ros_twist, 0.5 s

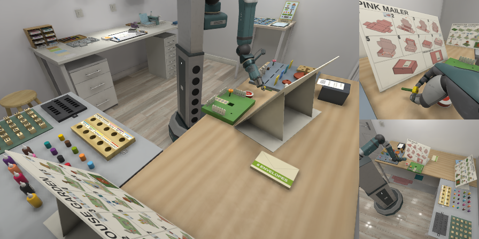R 85 -590 847, 47 -41 -78, -65 -76 1, 9, tips 15 31 124, 16 63 125, 6 45 63. Base. Camera -660 -1288 1357, 27 74 -62, 93 -36 -2

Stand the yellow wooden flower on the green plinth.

twist: {linear: {x: -0.001, y: 0.000, z: 0.007}, angular: {x: 0.00, y: 0.00, z: 0.00}}
gripper: {position: 0.000}
thumb: {thumb_x: 0.000, thumb_y: 0.000, thumb_z: 0.000}
index: {index_x: 0.000, index_y: 0.000, index_z: 0.000}
middle: {middle_x: 0.000, middle_y: 0.000, middle_z: 0.000}
cmd_vel: {linear: {x: 0.000, y: 0.000}, angular: {z: 0.000}}
